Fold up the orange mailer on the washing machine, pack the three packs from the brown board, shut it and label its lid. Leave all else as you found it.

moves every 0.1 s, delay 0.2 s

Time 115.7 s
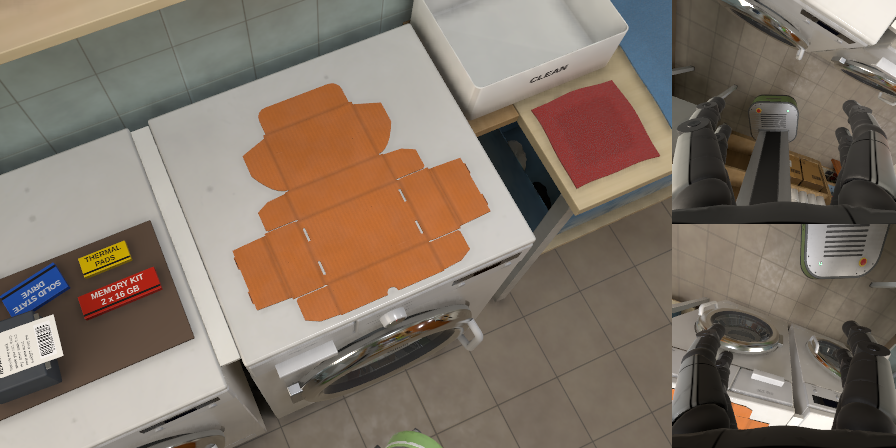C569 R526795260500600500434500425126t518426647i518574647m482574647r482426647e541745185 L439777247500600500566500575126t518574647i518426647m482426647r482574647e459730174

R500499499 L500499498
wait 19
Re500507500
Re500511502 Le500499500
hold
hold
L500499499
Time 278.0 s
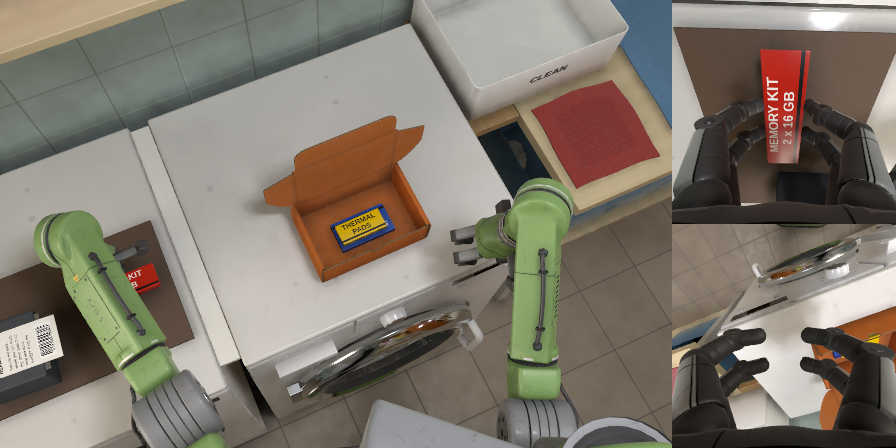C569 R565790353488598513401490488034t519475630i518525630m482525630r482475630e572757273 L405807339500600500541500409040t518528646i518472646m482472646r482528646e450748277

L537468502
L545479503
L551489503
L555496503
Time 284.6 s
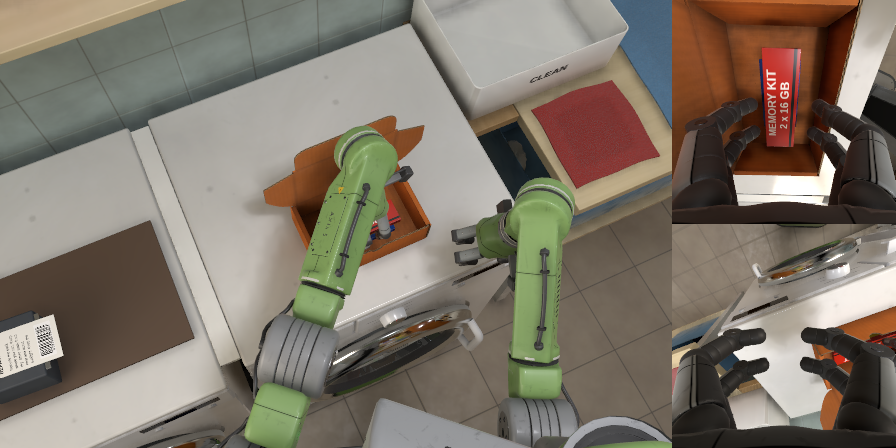C569 R566790353488598513401489488034t519475630i518525630m482525630r482475630e572757273 L513799370502600501543500410060t518538646i518463646m482463646r482537646e490743296

L457477473506500485500
L451482471507500483500
L450485471507500483500
L450487472507500484500
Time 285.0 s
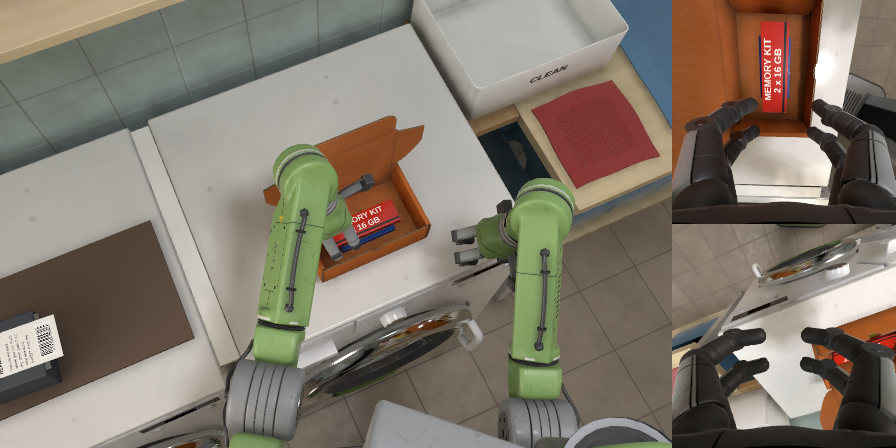C569 R566790353488598513401489488034t519475630i518525630m482525630r482475630e572757273 L499788361520597510543500410060t518538646i518463646m482463646r482537646e479744282

L450488473506500485500
L450489475506500486500
L449490476506501486500
L449491476505501487500
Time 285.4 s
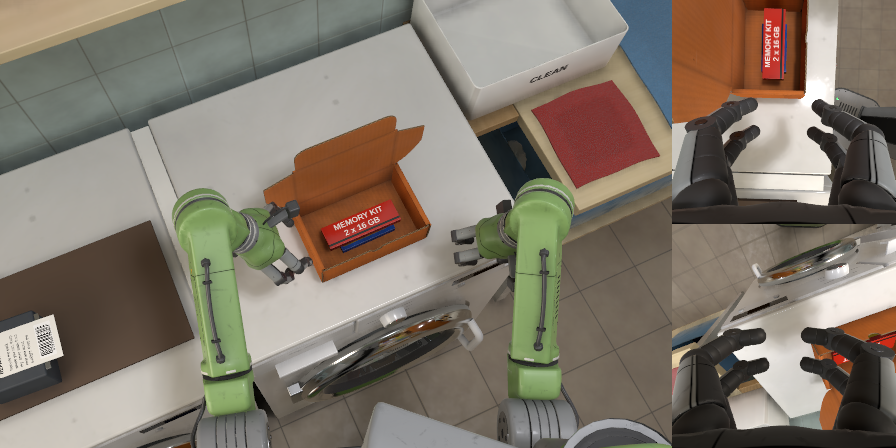C569 R565790353488598513401489488034t519475630i518525630m482525630r482475630e572757273 L479782350542589520543500410060t518538646i518463646m482463646r482537646e469751267

L451492477505500488500
L461494481504500490500
L473495486503500493500
L487497493
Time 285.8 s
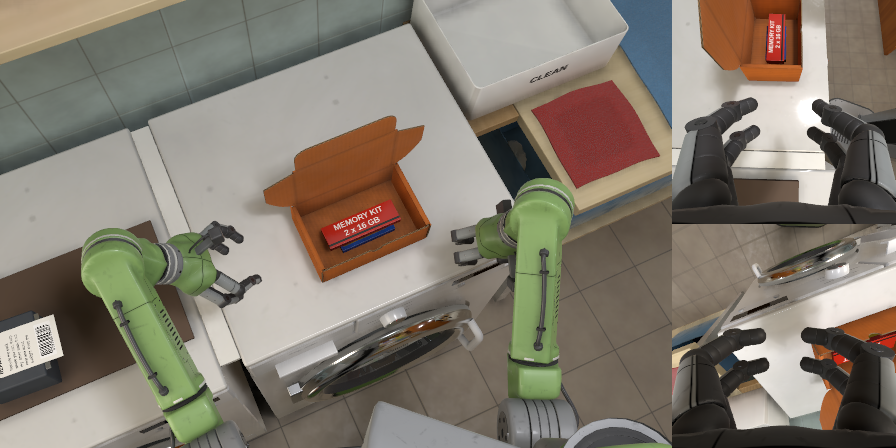C569 R565790353488598513401489488034t519475630i518525630m482525630r482475630e572757273 L460778340557577527543501410060t518538646i518463646m482463646r482537646e464752261

L496499497500500499500
hold
hold
hold
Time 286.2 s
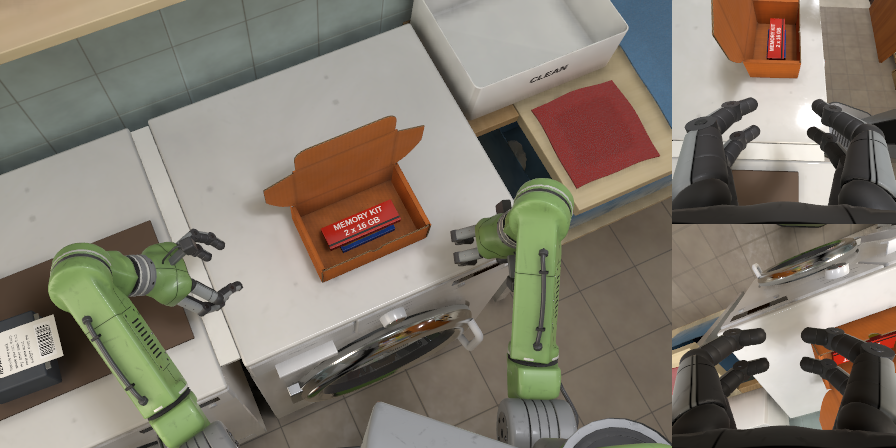C569 R565790353488598513401490488034t519475630i518525630m482525630r482475630e572757273 L455777338561574529543500410060t518538646i518463646m482463646r482537646e461752261

hold
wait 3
B501497503
B503488512
B506474525
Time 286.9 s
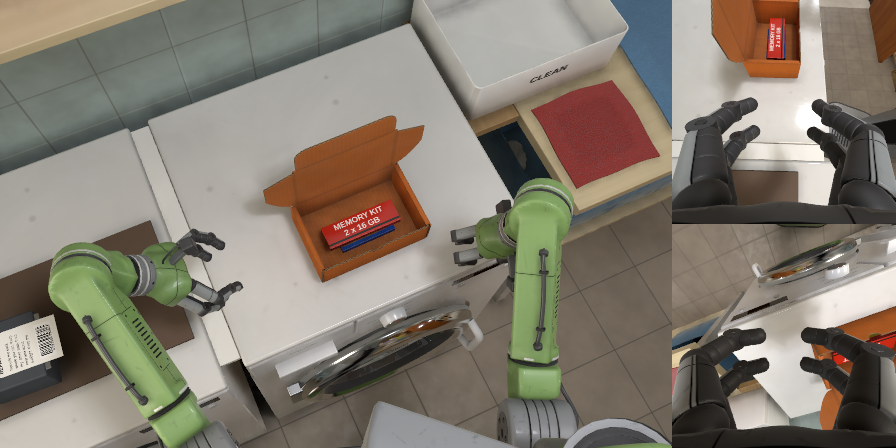C569 R565790353488598513401490488034t519475630i518525630m482525630r482475630e572757273 L455777338561574529543500410060t518538646i518463646m482463646r482537646e461752261

B510461538
B513451549
B515444556
B516440559
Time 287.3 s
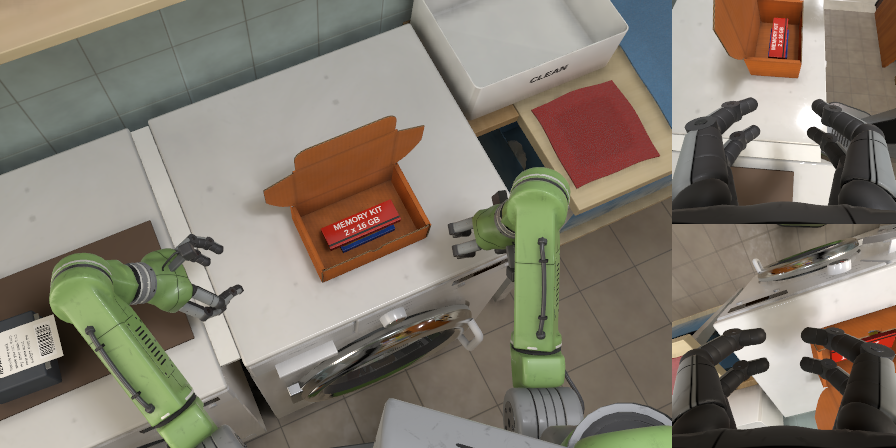C569 R565789358488598512402490482034t519475630i518525630m482525630r482475630e578757279 L456777336559574533548500412060t518538646i518463646m482463646r482537646e468752260

B517440559
B516445555
B513452548
B510462538
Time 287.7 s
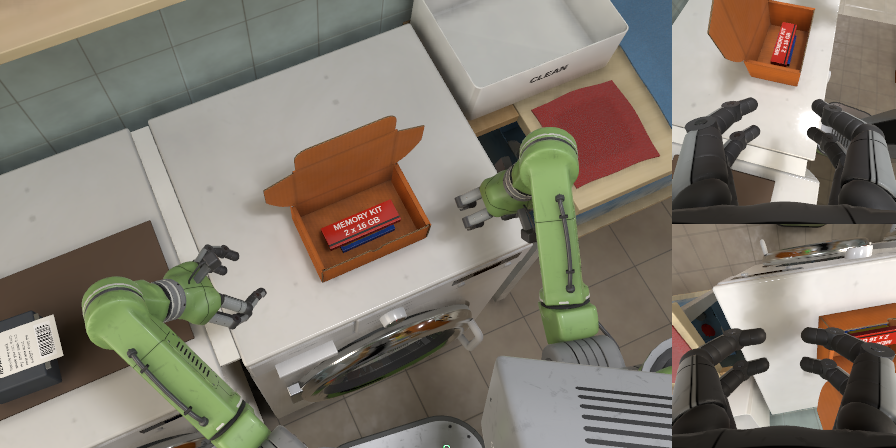C569 R568790373485598510407489466034t519475630i518525630m482525630r482475630e592757297 L464777333552574542562500422060t518538646i518463646m482463646r482537646e487752259

B507474526
B503488513
hold
hold
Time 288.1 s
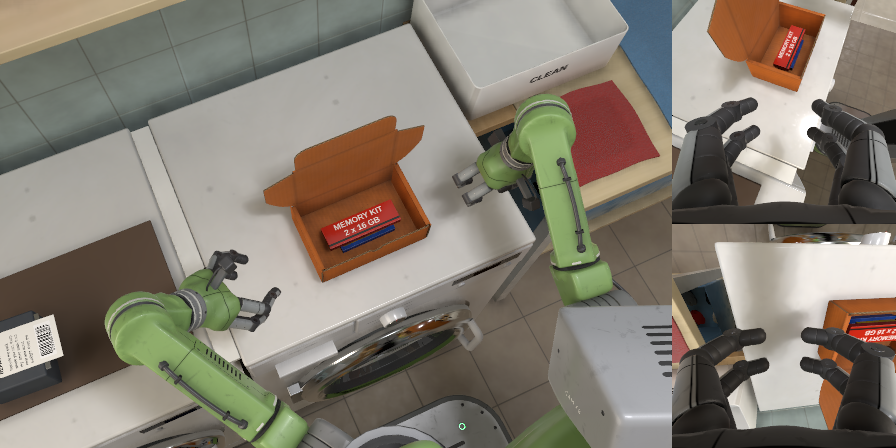C569 R567790384484598508411489455034t519475630i518525630m482525630r482475630e600757311 L469777333547574547571500430060t518538646i518463646m482463646r482537646e500752261

hold
L502499500
hold
hold
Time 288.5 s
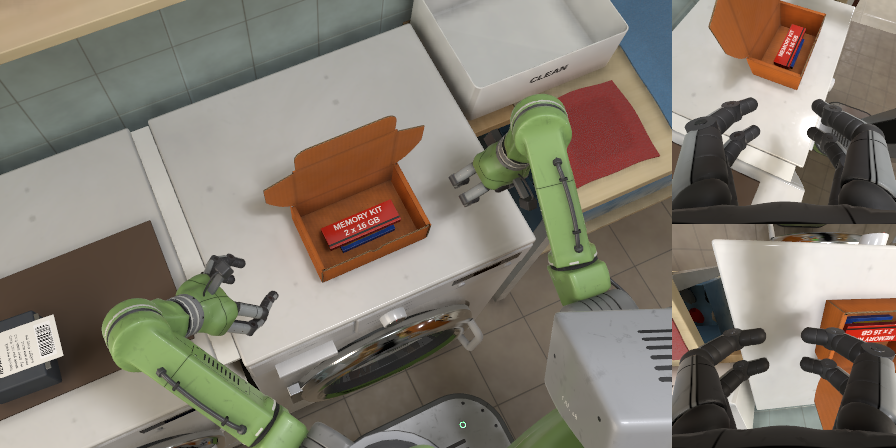C569 R566790383485598508411490455034t519475630i518525630m482525630r482475630e600757311 L467777331547574548571500430060t518538646i518463646m482463646r482537646e500752261

hold
hold
hold
R498497500498504502500t500499500i500501500r500499500 L499497507500502500500t500496500i500504500m500504500r500496500
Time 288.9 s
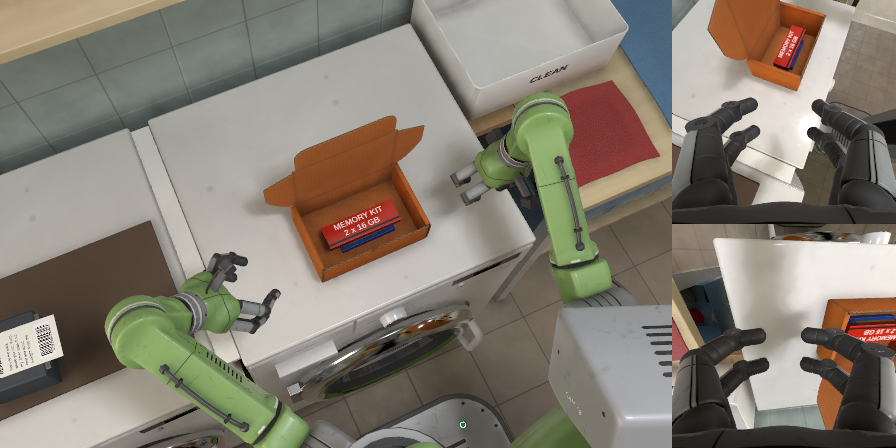C569 R567790384484598508411489455034t519475630i518525630m482525630r482475630e600757311 L468777332547574548571500430060t518538646i518463646m482463646r482537646e501752261

R497494504494510504500e498493510 L498493518500505500500t500490500i500510500m500510500r500490500e484499516
R495490508490517507500e497490518 L495488531500508500500t500495500i500504500m500504500r500496500e474496527
R493487510487522509500e498488522 L493486541500511500500t500496499i500506499m500506499r500494499e468490535
R491485510486524510500e499493513 L492483546500512500500t500499500i500501500m500501500r500499500e467479541
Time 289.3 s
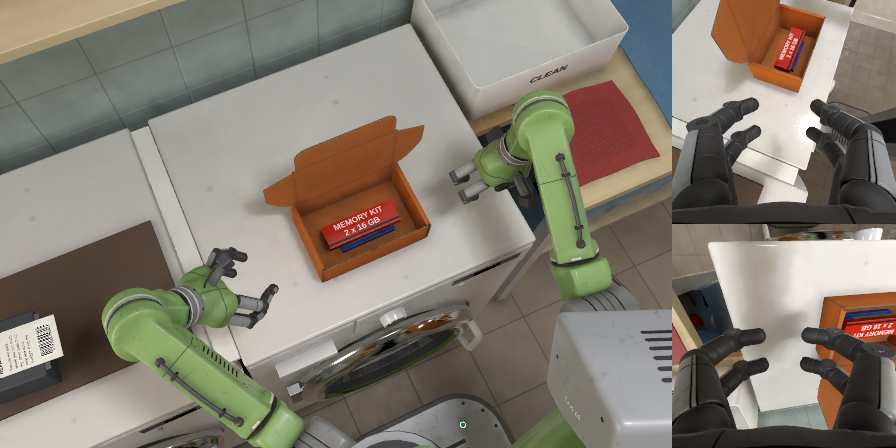C569 R566789384482598505409486461035t519475630i518526630m482525630r482475631e600756313 L468776335549574546569500428053t518535646i518466646m482466646r482534646e498751264

R491485510485525510500 L492483547500512500500t500496500i500504500m500504500r500496500
R492485509485526510500e501486518 L493482546500512500500i500504501m500504501
R492484509485526510500e502491517 L494484544500512501500t500496501r500496501
R492485509485526511500e503493514 L498489536501509501500t500497499i500505499m500505499r500496499
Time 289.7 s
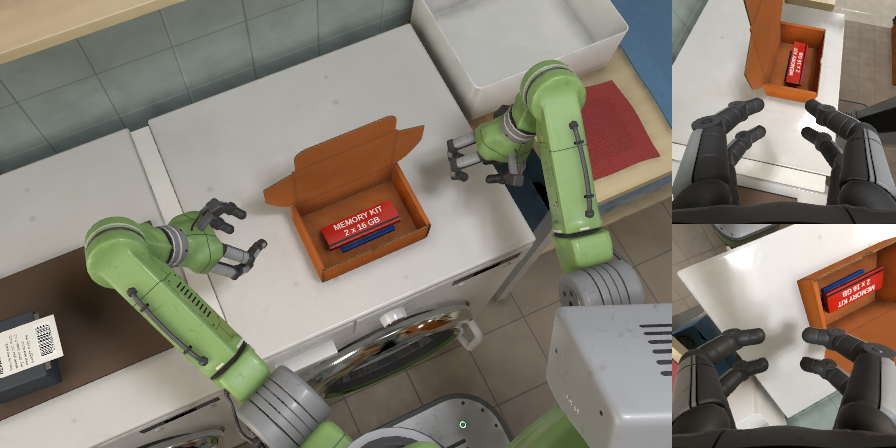C569 R561783388469595494405469497036t519474630i518526630m482525630r482474631e599751322 L464770353557574536556498417044t518530646i518470646m482470646r482530646e484744280

R492485509485526511500e504495512 L503497527501506501500t500499500i500501500m500501500r500499500
R492484509485526511500e504499511 L508505516t500499500e499499513
R490483508484524511500 L511511508r500501501
R486478509482521511500 L510510503501500500500
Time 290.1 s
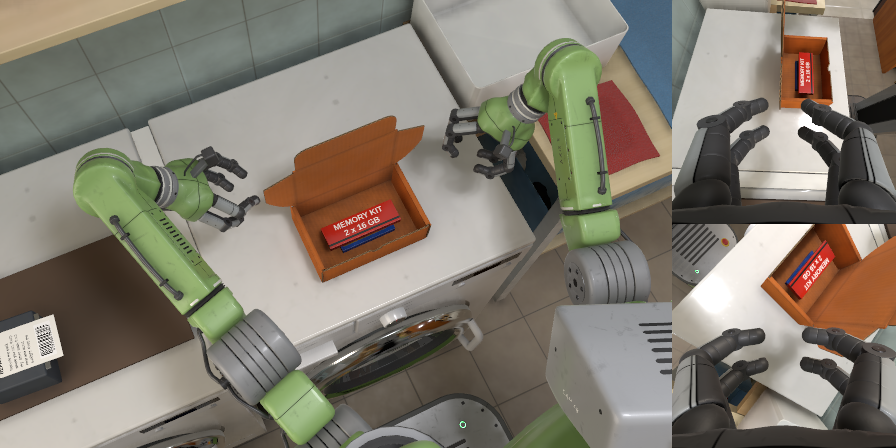C569 R557777393452587489417460540036t519474630i518526630m482525630r482474631e600747327 L463766369561574527543498410035t518526646i518475646m482475646r482525646e476735295

R480473511480517512500 L507508501
R474467514478513514500 L503504500
R470465514476510515500
R469467512476508513500e493482530
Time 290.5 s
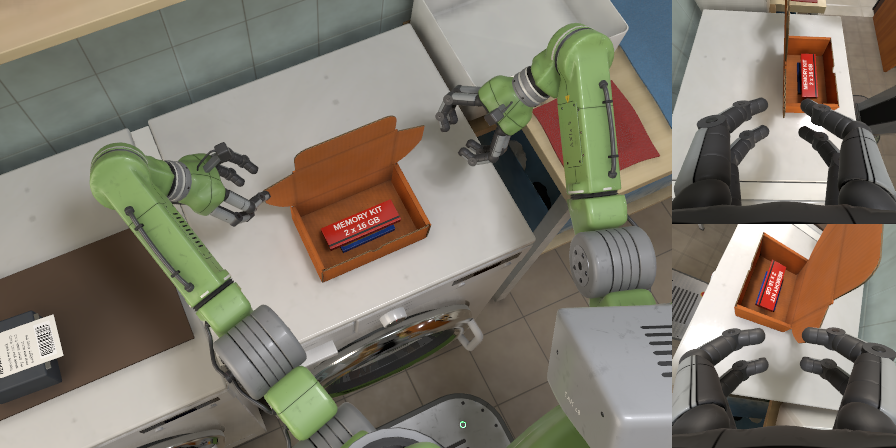C569 R550768397436575484441464572036t519474630i518526630m482525630r482474631e601743333 L466770372561574527542499409036t518526647i518474647m482474647r482526647e477737297

R470474509478507510500e491493528 L501499499
R473486503481505505500
R476498498484502500500
R482504496489501498500
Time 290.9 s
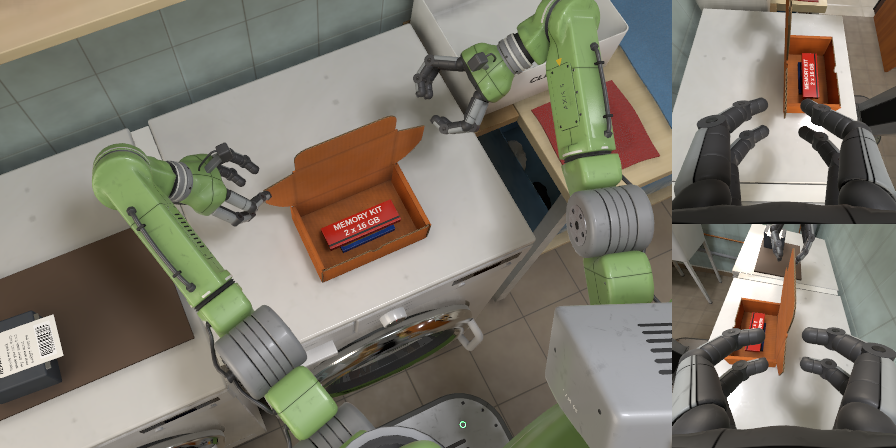C569 R537755402422555471455483588036t519474630i518526630m482525630r482474631e598735345 L467771372561574528542499409036t518526647i518474647m482474647r482526647e478738296

R488505497493501497500
R495503498
R499501498
hold
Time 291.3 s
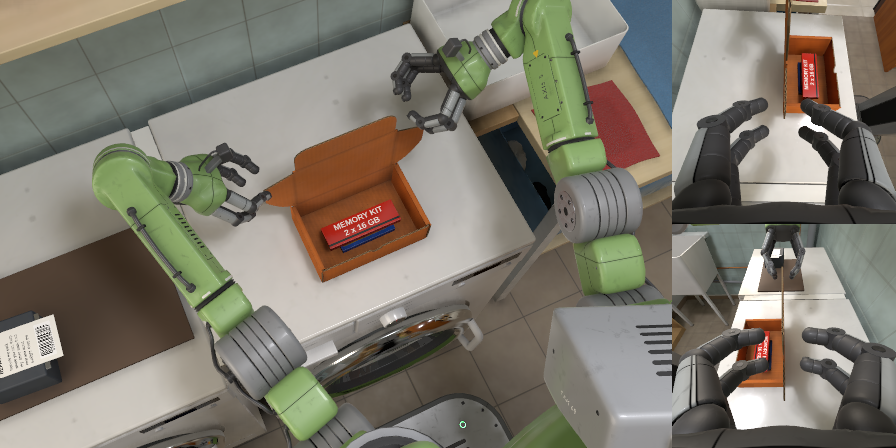C569 R529755401422550463457501590036t519474630i518526630m482525630r482474631e595733349 L467770372561574528542499409036t518526647i518474647m482474647r482526647e478738296

hold
hold
hold
R501499499
